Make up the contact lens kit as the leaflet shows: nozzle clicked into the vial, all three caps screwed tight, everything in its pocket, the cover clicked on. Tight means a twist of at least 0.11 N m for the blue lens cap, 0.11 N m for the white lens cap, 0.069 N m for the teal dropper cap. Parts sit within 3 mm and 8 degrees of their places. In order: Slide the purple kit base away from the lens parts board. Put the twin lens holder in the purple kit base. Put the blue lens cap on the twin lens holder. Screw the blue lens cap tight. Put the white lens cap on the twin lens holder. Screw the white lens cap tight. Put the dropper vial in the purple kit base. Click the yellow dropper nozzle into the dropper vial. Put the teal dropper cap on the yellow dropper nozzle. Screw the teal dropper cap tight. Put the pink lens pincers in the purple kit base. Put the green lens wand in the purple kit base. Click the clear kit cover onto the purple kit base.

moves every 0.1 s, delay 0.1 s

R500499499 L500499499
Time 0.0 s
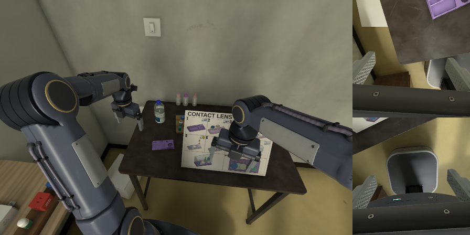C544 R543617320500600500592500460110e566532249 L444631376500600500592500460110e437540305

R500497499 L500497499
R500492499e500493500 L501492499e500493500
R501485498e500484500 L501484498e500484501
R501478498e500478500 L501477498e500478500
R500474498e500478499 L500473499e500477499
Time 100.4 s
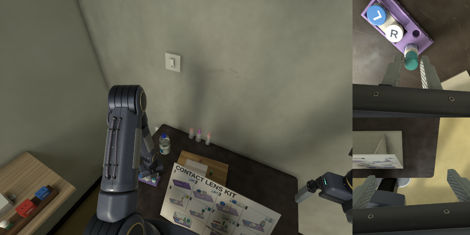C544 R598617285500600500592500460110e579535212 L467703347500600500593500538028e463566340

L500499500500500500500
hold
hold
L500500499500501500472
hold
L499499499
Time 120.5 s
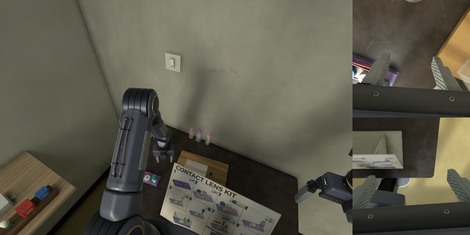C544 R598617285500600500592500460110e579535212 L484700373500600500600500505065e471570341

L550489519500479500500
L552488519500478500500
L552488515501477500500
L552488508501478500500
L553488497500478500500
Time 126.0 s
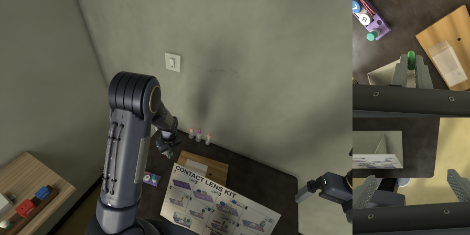C544 R598617285500600500592500460110e579535212 L486669361500600501587500549011e476546319

L450512486499512500500
L461530489500512500500
L475544493500511501500
L487553496500510501500
L496553498501509500500
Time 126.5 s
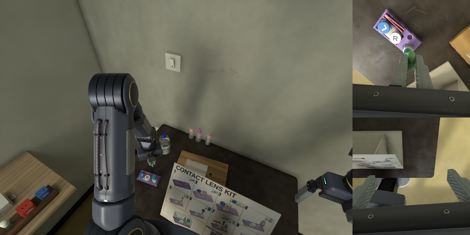C544 R598617285500600500592500460110e580535212 L466683356500600500596500530011e462550325

L500547499501507500500
L500536500501505500500
L500525499500504500500
L500513499
L500505499
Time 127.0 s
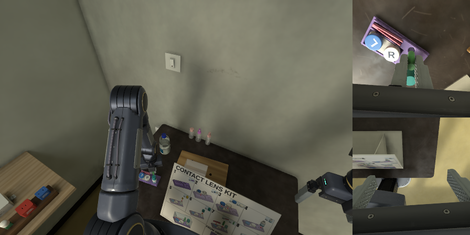C544 R598617285500600500592500460110e579535212 L466703355500600500598500519011e464567340

hold
hold
L500503500
L500507500
L500510499500500499500
L500510499
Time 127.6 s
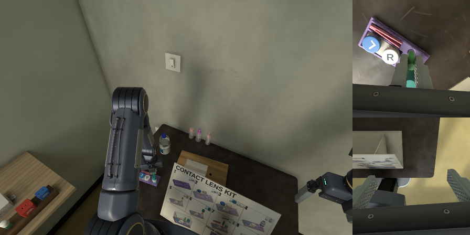C544 R598617285500600500592500460110e579535212 L466705356500600500598500519011e464570342

L499508499
L499506500
hold
hold
hold
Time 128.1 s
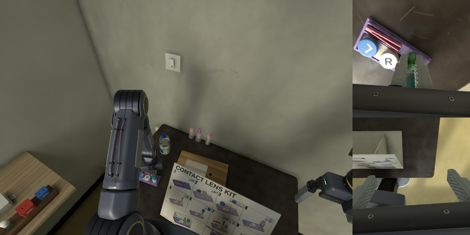C544 R598617285500600500592500460110e579535212 L466709356500600500598500519011e463573344

L500500499
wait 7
L500500499500500500540
L500500499500500500540
L500500500500500500540
L500500500500500500540
L500500500500500500540
L500500500500500500540
L500500499500500500540
L500500499501500500540
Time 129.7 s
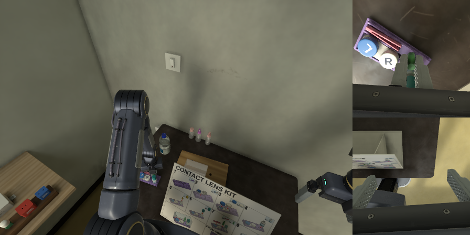C544 R598617285500600500592500460110e579535212 L466709356500600500598500519011e464573344

L499500499501500500540
L499500500500500500539
hold
L500499499
L500499499
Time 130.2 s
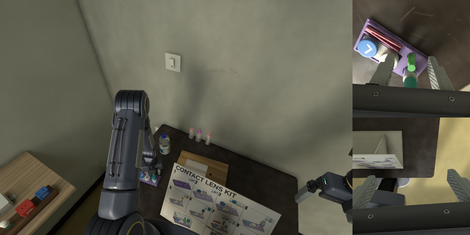C544 R598617285500600500592500460110e579535212 L466709356500600500598500519051e464573344

hold
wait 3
L500499499
L500497499
L500488499
L499477499500499500500
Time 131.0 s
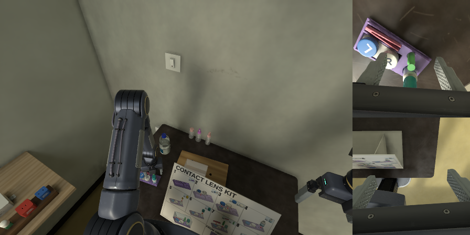C544 R598617285500600500592500460110e579535212 L466709355500600500598500519074e464573344

L499463499500496500500
L500454500500493499500
L501448499500489499500
L501447500500486500500
L508450504500485500500
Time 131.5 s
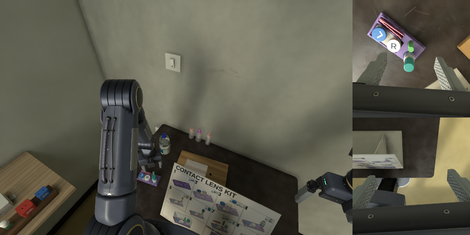C544 R598617285500600500592500460110e580535212 L466690356501600500596499529074e462556332

L518457509500484500500
L531473517500482500500
L540491522499482500500
L545505523499482500500
L546512521500481500500
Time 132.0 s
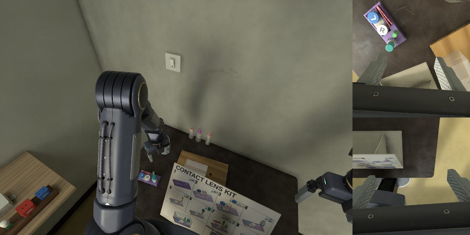C544 R598617285500600500592500460110e579535213 L478672362501600500583499556074e471547321

L548516514500481500500
L548516506500482500500
L550516498501483500500
L549516492501483500500
L549516486501484499500
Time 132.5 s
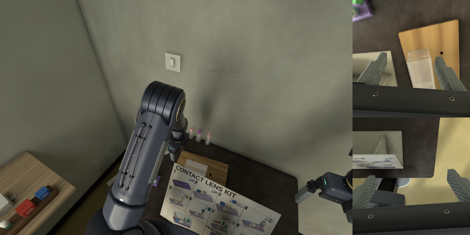C544 R598617285500600500592500460110e579535212 L502680368500600500560500580074e492557324

L546516483500486499500
L539514484500488499500
L531512487500491499500
L520510491501495500500
L511509494500497500500
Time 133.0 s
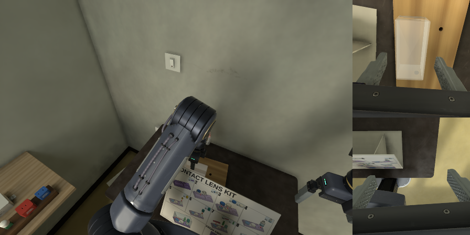C544 R598617285500600500592500460110e579535212 L524688361500600500539500592074e509565319

hold
L500501500
hold
hold
hold
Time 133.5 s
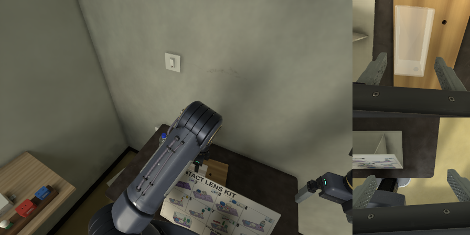C544 R598617285500600500592500460110e579535212 L528690360500600500537500593074e512567318

hold
L498499499
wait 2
L498500500
L496503501
L493507502
L492513502
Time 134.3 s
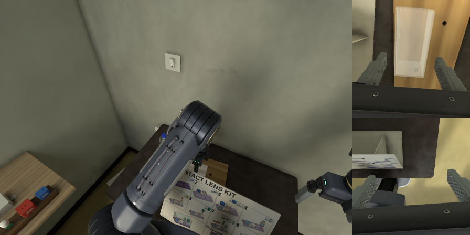C544 R598617285500600500592500460110e579535212 L527691360500600500537500593074e511567319

L493518502
L495519501
L498517500
L499512500
L499508499
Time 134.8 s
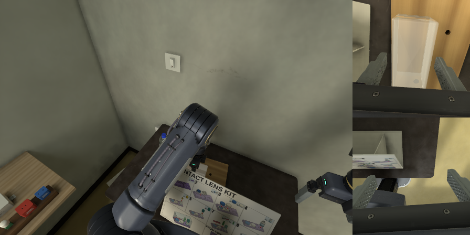C544 R598617285500600500592500460110e579535212 L524699361500600500537500593074e512573323

hold
L499501500
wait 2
L499499499500500500460
L499499499500500500460
L500499499500500500460
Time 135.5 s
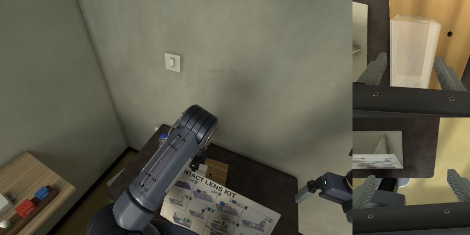C544 R598617285500600500592500460110e579535212 L524702361500600500537500593074e512575324

L500499500500500500460
L499500500500500500490
L499499500501500499490
L498498499501500499490
L496491500500500500500
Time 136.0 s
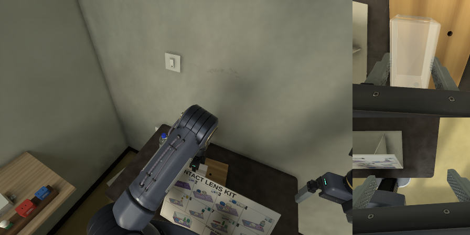C544 R598617285500600500592500460110e579535212 L524702361500600500537500593059e512575324

L491483502
L477479507500499500500
L462479511
L451483514
L449488515500499500500
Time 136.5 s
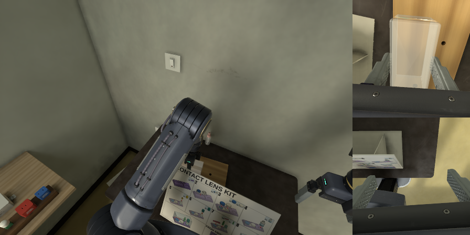C544 R598617285500600500592500460110e579535212 L516694364500600501536499593059e505568325

L449491516
L449491515
L448491512500499500500
L447491507
L449491497500499501500
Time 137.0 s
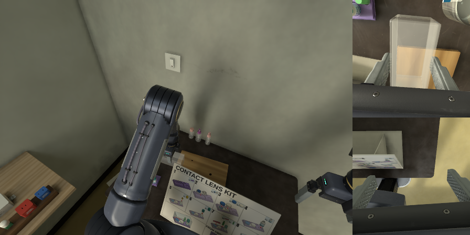C544 R598617285500600500592500460110e579535212 L489689372501600501535499594059e487563332

L451491486500499501500
L457492473
L463493465500499500500
L470495464
L477497469
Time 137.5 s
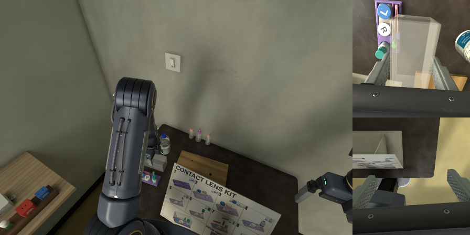C544 R598617285500600500592500460110e579535212 L466685363500600501533499594059e471555330

L485501479
L491503487499499500500
L496502494
hold
hold
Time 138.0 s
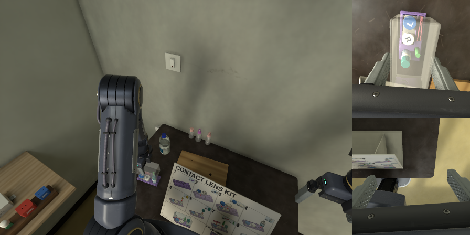C544 R598617285500600500592500460110e580535212 L458685353500600500532500595059e464553328

hold
L499500499
L499503499
L499508499
L499515500501500500500
L499522500
L499524500
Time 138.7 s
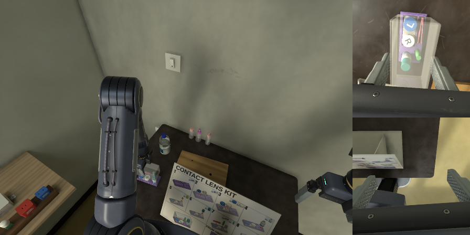C544 R598617285500600500592500460110e579535212 L458689353500600500532500595059e464555331

L499521500
L500516499
L500512499
L500507499
hold
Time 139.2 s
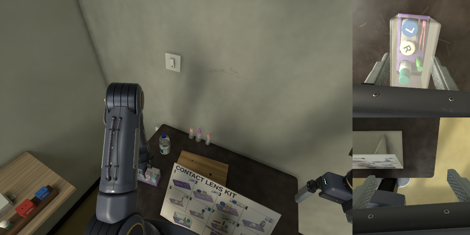C544 R598617285500600500592500460110e580535212 L458699353500600500532500595059e462564338

hold
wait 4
L501499499
hold
hold
hold
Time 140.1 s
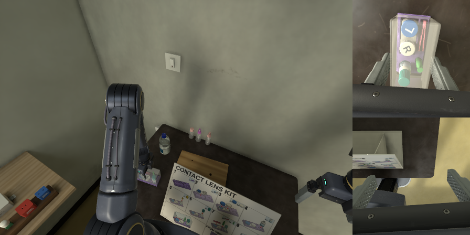C544 R598617285500600500592500460110e579535212 L458700353500600500532499595059e462565339

L499503500
L500507500
L500509499
L500509499
L499508499
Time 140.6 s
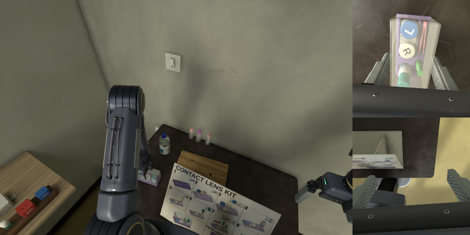C544 R598617285500600500592500460110e579535212 L458703353500600500532500595059e462567341

L500508499
L500508499
hold
hold
L500504499
L500500499
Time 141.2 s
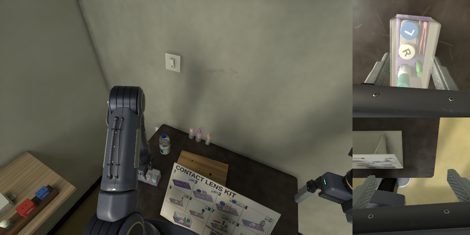C544 R598617285500600500592500460110e579535213 L458704354500600500532500595059e462568341

L500497499
L500494499
hold
hold
hold
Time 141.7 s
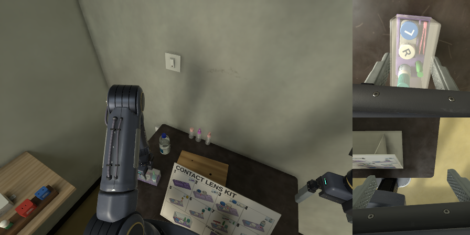C544 R598617285500600500592500460110e579535212 L458702353500600500532499595059e462566340

L499501499
L499503499
L500503499
L500502500
hold
hold
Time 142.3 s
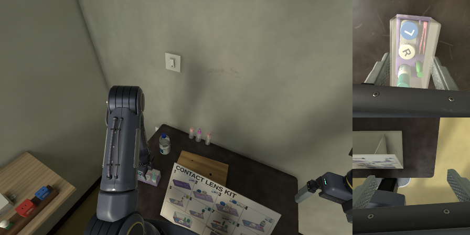C544 R598617285500600500592500460110e580535212 L458703353500600500532500595059e462568340

L500501499500500500515
hold
hold
hold
hold
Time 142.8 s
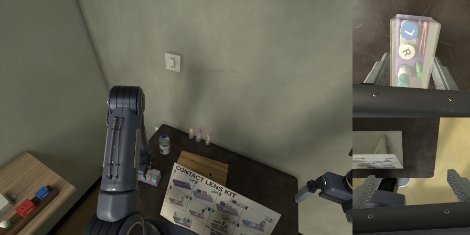C544 R598617285500600500592500460110e579535212 L458704353500600500532500595068e462568341

hold
L500494500
L500485500
L500473498
L500461496
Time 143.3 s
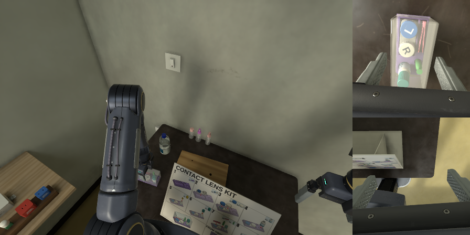C544 R598617285500600500592500460110e580535212 L458700353500600500532500595074e462566339

L500457494
L500462490
L500471489
L500481490
L500490492
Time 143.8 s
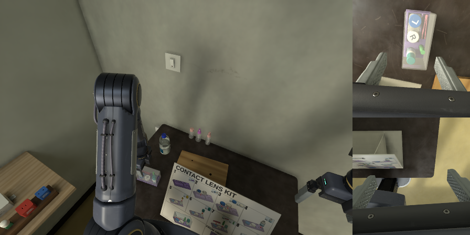C544 R598617285500600500592500460110e579535212 L458681350500600500532500595074e464550325

hold
hold
hold
hold
hold
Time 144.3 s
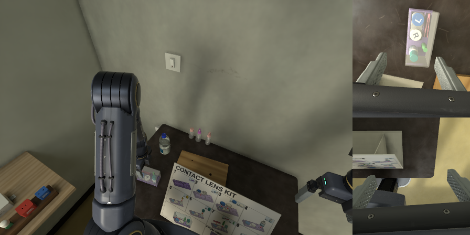C544 R598617285500600500592500460110e579535212 L458680348500600500532500595074e465548323

hold
hold
hold
hold
hold
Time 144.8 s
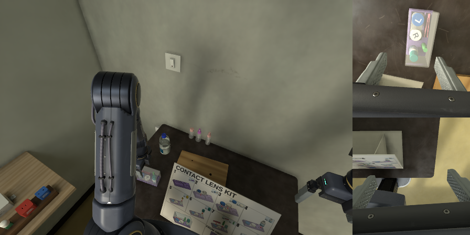C544 R598617285500600500592500460110e579535212 L458680348500600500532500595074e465548323

done
